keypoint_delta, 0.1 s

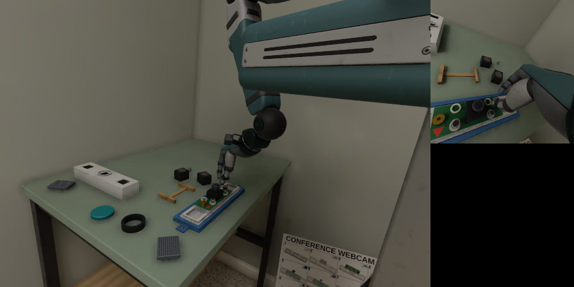R 40 270 608, -24 97 -1, -28 -6 96, 8, tips 15 30 125, 15 62 125, 6 44 75. Base. Camera 1133, 2 26 96, 100 -8 0

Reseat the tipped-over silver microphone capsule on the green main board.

R506498498503500495501500504t500500500i500501500m500500500 B500500500
